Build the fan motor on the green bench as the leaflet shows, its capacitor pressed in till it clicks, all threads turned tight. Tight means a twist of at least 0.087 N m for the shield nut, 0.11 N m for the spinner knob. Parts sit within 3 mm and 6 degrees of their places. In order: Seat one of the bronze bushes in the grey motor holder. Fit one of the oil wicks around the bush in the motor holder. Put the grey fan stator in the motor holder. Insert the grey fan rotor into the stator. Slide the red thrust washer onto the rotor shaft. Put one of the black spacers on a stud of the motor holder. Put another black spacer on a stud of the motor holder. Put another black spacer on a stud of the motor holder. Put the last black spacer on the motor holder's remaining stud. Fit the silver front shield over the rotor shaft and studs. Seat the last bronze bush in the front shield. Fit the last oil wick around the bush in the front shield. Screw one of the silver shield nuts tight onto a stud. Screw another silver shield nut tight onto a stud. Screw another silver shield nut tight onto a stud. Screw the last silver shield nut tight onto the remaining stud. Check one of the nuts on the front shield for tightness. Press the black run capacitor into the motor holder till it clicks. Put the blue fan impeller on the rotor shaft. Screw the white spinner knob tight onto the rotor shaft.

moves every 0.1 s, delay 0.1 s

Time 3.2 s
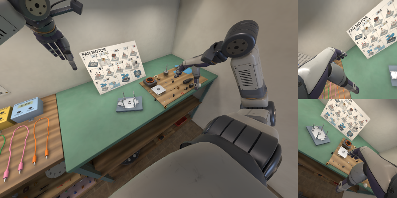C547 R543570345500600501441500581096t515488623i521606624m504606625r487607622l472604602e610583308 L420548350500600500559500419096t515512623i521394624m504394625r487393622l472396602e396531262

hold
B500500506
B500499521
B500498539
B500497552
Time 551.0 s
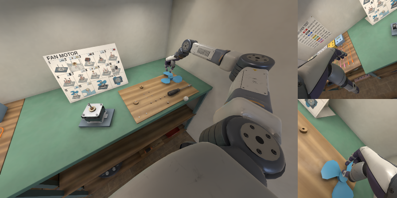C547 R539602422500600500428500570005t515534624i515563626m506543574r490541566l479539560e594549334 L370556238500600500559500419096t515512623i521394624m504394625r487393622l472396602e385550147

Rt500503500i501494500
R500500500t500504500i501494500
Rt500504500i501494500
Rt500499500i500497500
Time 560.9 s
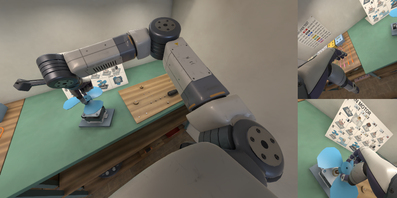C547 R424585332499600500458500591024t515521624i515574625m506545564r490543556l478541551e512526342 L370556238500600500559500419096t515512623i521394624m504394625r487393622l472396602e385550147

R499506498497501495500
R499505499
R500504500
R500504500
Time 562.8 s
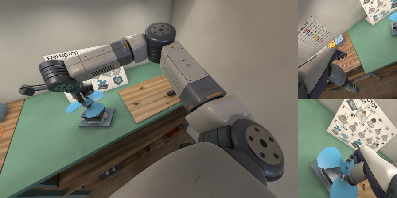C547 R424591331505600497459505591024t515521624i515574625m506545564r490543556l478541551e509529342 L370556238500600500559500419096t515512623i521394624m504394625r487393622l472396602e385550147

R500510500
R500508500
hold
hold
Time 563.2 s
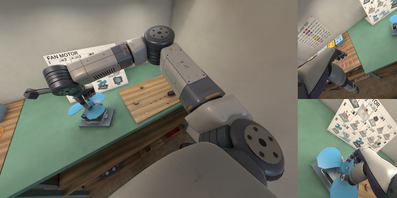C547 R424594331505600497459505591024t515521624i515574625m506545564r490543556l478541551e509531342 L370556238500600500559500419096t515512623i521394624m504394625r487393622l472396602e385550147

R500500500
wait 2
Rt500504500i500496500
Rt500501500i500499500
Rt500498500i500502500
Rt500496500i500504500
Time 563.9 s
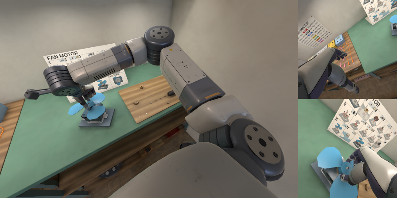C547 R424594331505600497459505591025t515520625i514575625m506545564r490543556l478541551e509531342 L370556238500600500559500419096t515512623i521394624m504394625r487393622l472396602e385550147

Rt500496500i500504500
hold
Rt500497500m500500501r500500501l500500501
Rm500499504r500499504l500499503
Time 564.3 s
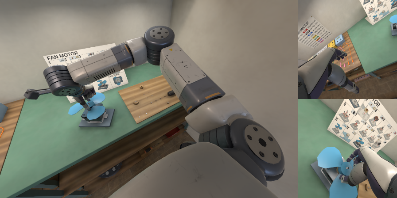C547 R424594331505600497459505591031t515516625i514579625m506545564r490543556l478541551e509531342 L370556238500600500559500419096t515512623i521394624m504394625r487393622l472396602e385550147

Rm500500506
Rm500500506r500497504l501497504
Ri501500500m500500506r500497504l501498503
Rm500499504l500500502
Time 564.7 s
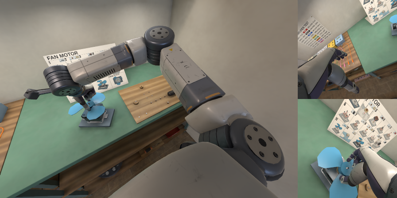C547 R424594331505600497459505591033t515515625i514579625m506545570r490540561l478539555e509531342 L370556238500600500559500419096t515512623i521394624m504394625r487393622l472396602e385550147

R500499500m500499503r500500502l500500502
R500496500m500499502r500500502
R500490500
R500484500r500500502l501500502e503489498
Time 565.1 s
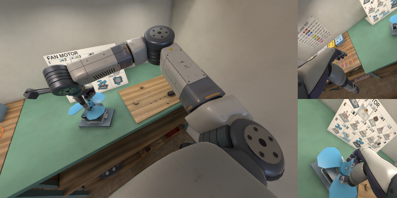C547 R424593331505600497459505591032t515514625i515579625m506543574r490539564l478539558e509531342 L370556238500600500559500419096t515512623i521394624m504394625r487393622l472396602e385550147

R500483499r500501501
R500487500r500501501
R500492500r500501501l500500501
hold
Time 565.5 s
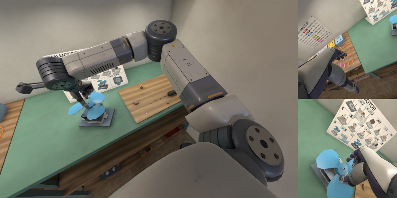C547 R424588331505600497459505591032t515514625i515579625m506543574r490540566l479539559e509528341 L370556238500600500559500419096t515512623i521394624m504394625r487393622l472396602e385550147

R500499500
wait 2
Rt500499500i500502501m500500501
Rt500494501i501508502m499501512
Rt500484501i504514501m498511532
Rt500478499i506521499m499540547
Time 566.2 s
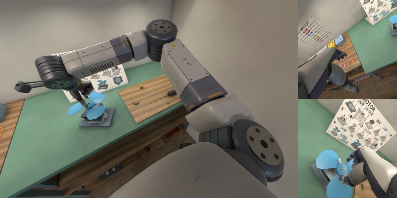C547 R424587331505600497459505591035t515513625i515582626m506543577r490540566l479539560e509527341 L370556238500600500559500419096t515512623i521394624m504394625r487393622l472396602e385550147

Rt500480497i506519497m501559538
Ri505512497m502546519
Rm502529503
Rm500511499
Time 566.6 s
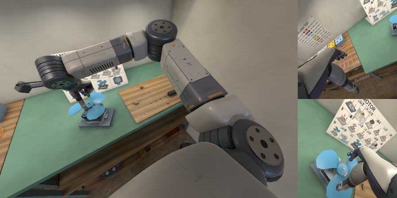C547 R424587331505600497459505591094t515490623i522603625m506595626r490540566l479539560e509527341 L370556238500600500559500419096t515512623i521394624m504394625r487393622l472396602e385550147

Rt500499500
hold
Rt500510502i500497500m500494500
R502497501500499500500t500518502i500491500m500487500
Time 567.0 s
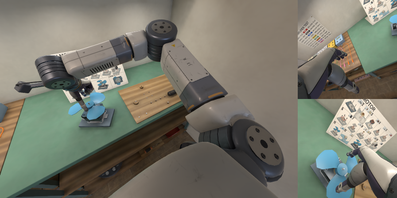C547 R424587331505600497459505591096t515488623i523602626m506606625r490540566l479539560e509527341 L370556238500600500559500419096t515512623i521394624m504394625r487393622l472396602e385550147

R505493502500498500500t500516501m500487500
R513491504501495499500t500512500m500488500
R523491506501492498500t500511500i501494499m500488501
R538493509502486497500t500513500i501490499m500488500
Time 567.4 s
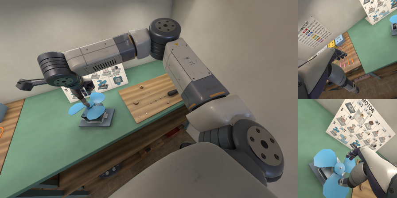C547 R427585332506600498455505589070t515506624i523592626m506590625r490540566l479539560e512526342 L370556238500600500559500419096t515512623i521394624m504394625r487393622l472396602e385550147

R551495513503482496500t500506500i500490500m500488500e560496515
R563499517504478496500t500503500i500489500m500495500e574500514
R570502518504476495500t500502500i500495500m500495500e583505509
R572504518504475495500i500495500e588512503
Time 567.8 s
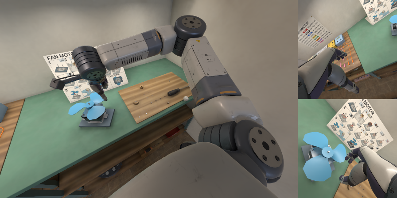C547 R447584337510599504436503576049t515515625i524579626m506578625r490540566l479539560e532525347 L370556238500600500559500419096t515512623i521394624m504394625r487393622l472396602e385550147

R572505518505475496500t500503500i500497500e592519495
R572505518506475497500t500507499i500495500m500496499r500500499l500500499e595524485
R573507518506475497500t500500499i500499500m500499500r499500500l500501500e595529474
R574507518506475497500t500499500l501500500
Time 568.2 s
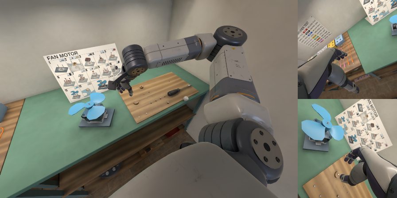C547 R475585344512598515414503552040t515520624i524575625m506574625r490540566l479539559e567531346 L370556238500600500559500419096t515512623i521394624m504394625r487393622l472396602e385549147

R574508518506475497500t500498500i500501500l500500501
R573509518506475498500
R574510518507474499500r501500500
R574510518507474500500
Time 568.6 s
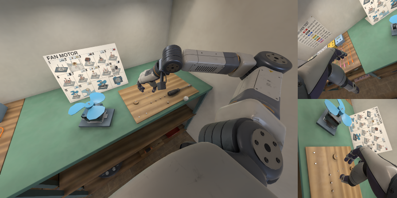C547 R502588351508596526402502522042t515518624i524575625m506575625r489540566l478539560e600546329 L370555238500600500559500419096t515512623i521394624m504394625r487393622l472396602e385550147

R575511519507475500500l501500500e546539431
R573513519507475500500e532533439
R572515519507475501500e521529448
R572518519507475501500e513525458
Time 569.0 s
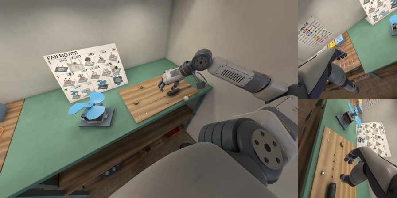C547 R529592358497593536401501489042t515519624i524575625m506575625r491540566l479539560e618561303 L370555238500600500559500419096t515512623i521394624m504394625r487393622l472396602e385550147

R571521518507475502500e507522468
R566527517506477502500e503516479
R558533515505480502500e501511488
R541534511503485500500e500506496
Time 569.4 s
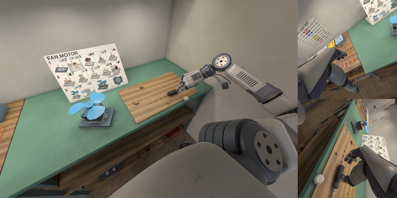C547 R555601365482590541408500460042t515519624i524575625m506575625r491540566l479539560e622570289 L370556238500600500559500419096t515512623i521394624m504394625r487393622l472396602e385550147

R525531507502490500500
R511524504502495499500
R505517502501497499500
R502510501
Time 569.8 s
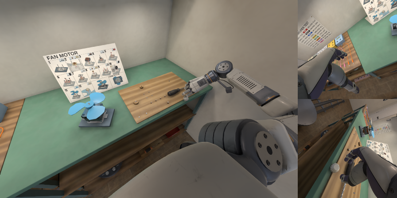C547 R564612367476588541414500449042t515519624i524575625m506575625r491540566l479539560e622572288 L370556238500600500559500419096t515512623i521394624m504394625r487393622l472396602e385550147

R501506500
R500503500500500500500
hold
hold
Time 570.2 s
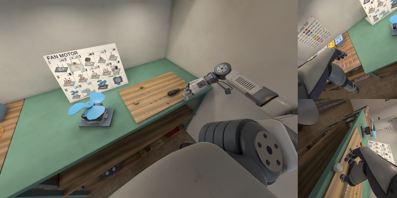C547 R564614367476588540414501448042t515519624i524575625m506575625r491540566l479539560e622572288 L370556238500600500559500419096t515512623i521394624m504394625r487393622l472396602e385550147

hold
R500503500500500501500
R500507499
R500513499
R500517499
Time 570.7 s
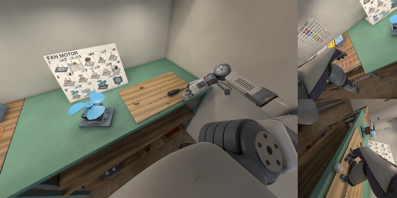C547 R564616367475588540414500448042t515519624i524575625m506575625r491540566l479539560e622572288 L370556238500600500559500419096t515512623i521394624m504394625r487393622l472396602e385550147

R500516500
R500513500
R500508500
R500505500
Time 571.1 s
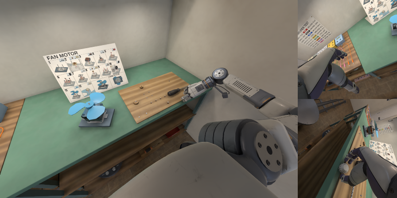C547 R564621367476588540414500448042t515519624i524575625m506575625r491540566l479539560e622572288 L370556238500600500559500419096t515512623i521394624m504394625r487393622l472396602e385550147

hold
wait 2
Lt505497501i500497499m500499500
Lt534476501i501487494m500492499r500497499
Lt557446489i503478488m500478495r499488496l498496497
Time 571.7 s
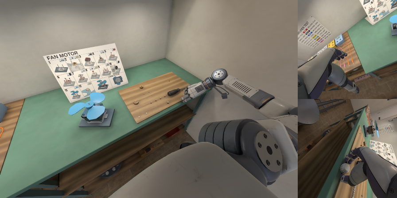C547 R564622367476588540414500448042t515519624i524575625m506575625r491540566l479539560e622572288 L370556238500600500559500419096t516512623i521394624m504394625r487393622l472396602e385550147

Lt554419469i505468477m500465486r497475488l494493495
Lt517411453i505474479m500468483r496472484l491487489
Lt486432460m500479486r496480486l490484486
Li501494494m500489491r498489491l493488489
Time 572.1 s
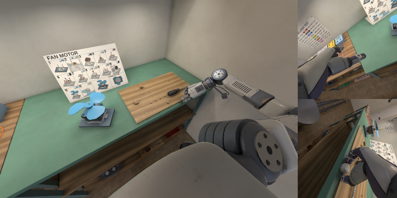C547 R564622367476588540414500448042t515519624i524575625m506575625r491540566l479539560e622572288 L370556238500600500559500419057t579435598i525364606m504360614r485370611l467391599e385550147

Lt493489492i499501501m500496497r499496496l497494494
Lt497505504i493521517m500521513r500507505l499499498
Lt494520512i490555528m500571517r502544519l502522513
Lt480533512i493579522m502599483r505586501l510562511
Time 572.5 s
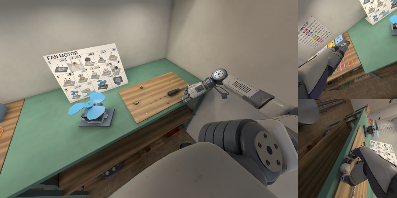C547 R564622367476588540414500448042t515519624i524575625m506575625r491540566l479539560e622572288 L370556238500600500559500419026t562401577i525364605m504354609r483361604l461380589e385550147

Lt467542503i497570508m502580454r507587464l515578482
Lt465541497r505556446l513557457
Lt467544495l509523463
Lt470542492i500509498m500501494
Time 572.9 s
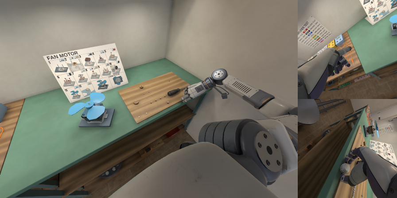C547 R564622367476588540414500448042t515519624i524575625m506575625r491540566l479539560e622572288 L370556238500600500559500419000t553413589i516440628m506455581r490458582l474460579e385550147

Lt472542490i500508498r500500496l501500495
Rt500504500i500495500m500495500 Lt474540491i499508498l500499496
Lt484542485i498506498
Ri500495500m500495500 Lt491536493i498502499
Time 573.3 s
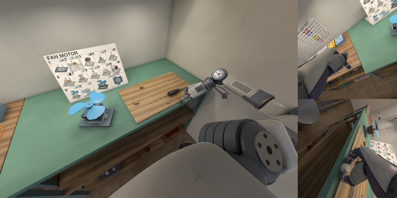C547 R564622367476588540414500448040t515519624i524575625m506574625r491540566l479539560e622572288 L370556238500600500559500419000t533419587i516448626m506456575r490460567l478462561e385550147

Rt500504500i500495500m500495500 Li497497501
Ri500495500m500495500 Lt493512501i496495501
Rt500504500i500495500m500495500 Lt494512501
Rt500504500i500494500m500495500 Li495490502
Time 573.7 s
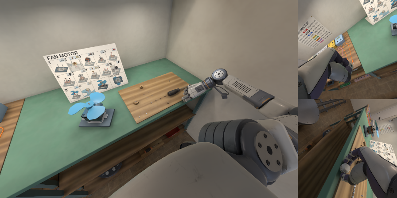C547 R564622367476588540414500448029t515523624i524568626m506567625r491540566l479539560e622572288 L370556238500600500559500419000t531445581i519464620m506456575r490460566l478461560e385550147

Rt500504500i500494500m500497500 Lt494513502i495488503
Rt500501500i500499500m500499500 Li494486503
Rt500505499i499498499m500498499r500500499l500500499 Lt494513503i493482506
Rt501510498i499496498m500496498r500500497l500500497 Lt497505500i496492502
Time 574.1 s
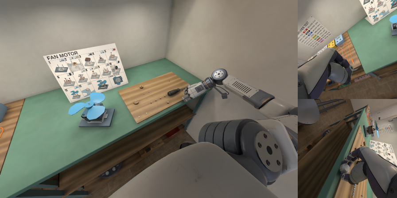C547 R564622367476588540414500448025t515524625i524564626m506564626r491540566l479539560e622572288 L370556238500600500559500419000t528454583i519459619m506456575r490460566l478461560e385550147

Rt501513497i499494498m500494497 Lt497501499i496493503
Rr500500497l501500497 Lt498500498i497497501
Rt501513497m500494498r500500497l501501497 Lt498499498
hold
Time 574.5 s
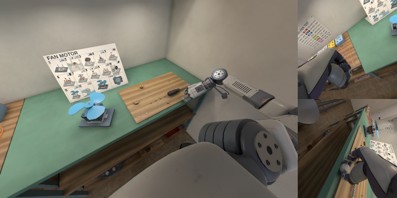C547 R564622367476588540414500448024t515525624i524563625m506564625r491540563l479539557e622572288 L370556238500600500559500419000t524458583i517449623m506456575r490460566l478461560e385550147

Rr499500497l500500498 Lt499499499i497500500
Rr499500497l500500498 Lt499499499
hold
R500499500r500501497l500501498
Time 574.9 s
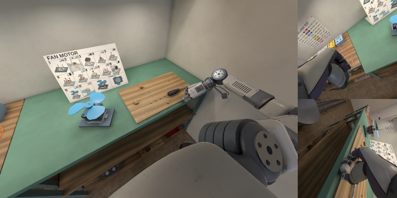C547 R564622367476588540414500448023t515525624i524563625m506564625r490540560l479540554e622572288 L370556238500600500559500419000t522457581i517449623m506456575r490460566l478461560e385550147

R500497500
R500494500
R500490500r500501499l500501499
R498483499499499500500 L500498501t499499500
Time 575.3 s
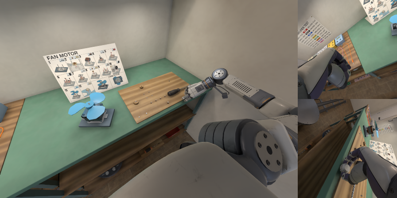C547 R564621367476588540414500448023t515525624i524563625m506564625r490541557l479541552e622572288 L370556238500600500559500419000t522457581i517449623m506456575r490460566l478461560e385550147

R496476499499497500500e499498505 L501494502501501501500
R487467497498494499500r500501499e498495511 L503491508502504502500
R473460494497490498500e496490520 L507491516504508503500
R458459491496486497500e493483531 L512494528508513504500
